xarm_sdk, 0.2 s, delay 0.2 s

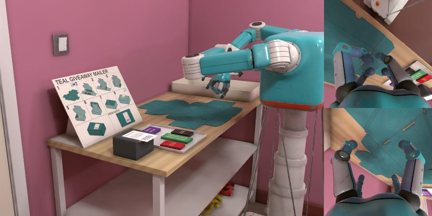R 476 -150 128, 46 0 -89, 0 100 0, 112, tips 0 -63 124, 63 0 124, 0 63 124, -63 0 124. L 332 74 131, -1 -1 -100, -99 16 1, 6, tips 0 0 123, 20 0 91, 0 -19 91, -20 0 91. Base. Camera -275 1642 535, 50 -82 -27, -86 -52 0
right.set_servo_cartesian([475.7, -150.0, 128.0, 179.7, 27.2, 179.8])
right.set_gripper_position(758)
right.move_thumb(0.0, -63.0, 123.6)
right.move_index(62.8, 0.0, 123.7)
right.move_middle(0.0, 62.8, 123.7)
right.move_ring(-62.8, 0.0, 123.8)
left.set_servo_cartesian([332.1, 74.2, 130.6, 179.4, -0.9, -99.0])
left.set_gripper_position(40)
left.move_thumb(0.0, 0.0, 123.2)
left.move_index(19.7, 0.0, 90.7)
left.move_middle(0.0, -19.4, 91.1)
left.move_ring(-19.8, 0.0, 90.6)
base.move(0.0, 0.0, 0.0)

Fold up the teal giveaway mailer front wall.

right.set_servo_cartesian([510.3, -122.4, 78.6, 179.5, 10.8, 179.7])
right.set_gripper_position(591)
right.move_thumb(0.0, -53.5, 122.9)
right.move_index(45.4, 0.0, 123.1)
right.move_middle(0.0, 45.4, 123.1)
right.move_ring(-45.4, 0.0, 123.1)
left.set_servo_cartesian([324.7, 47.8, 112.0, 179.0, -3.2, -114.7])
left.set_gripper_position(38)
left.move_thumb(0.0, 0.1, 123.3)
left.move_index(19.6, 0.0, 91.2)
left.move_middle(0.0, -19.3, 91.5)
left.move_ring(-19.6, 0.0, 91.2)
